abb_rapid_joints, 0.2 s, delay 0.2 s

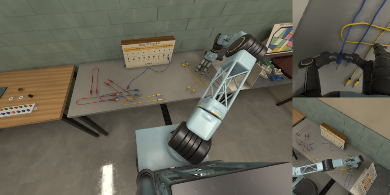R joints 48 63 23 57 -20 69 -156, 745 -514 26, -7 9 -99, -62 78 11, 8, tips 0 -19 157, 30 102 173, 0 12 160, -30 104 172. Torso joints 494. Base. Camera 8 193 781, 52 -8 -85, -14 -99 0
MoveAbsJ [47.8,63.5,23.3,57.0,-20.3,69.2,-155.6], vmax, fine, tool0;
g_MoveTo 7.7;
Set_thumb [0.0,-18.7,157.0];
Set_index [30.3,102.2,173.1];
Set_middle [0.0,12.3,159.7];
Set_ring [-30.3,103.8,172.2];
Set_torso [494.1];
Set_base [0.0,0.0,0.0];

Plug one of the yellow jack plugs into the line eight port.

MoveAbsJ [48.0,63.3,23.2,57.5,-20.3,69.1,-155.4], vmax, fine, tool0;
g_MoveTo 0.0;
Set_thumb [0.0,-9.8,153.1];
Set_index [30.3,95.6,176.2];
Set_middle [0.0,-0.7,152.7];
Set_ring [-30.3,98.4,174.6];
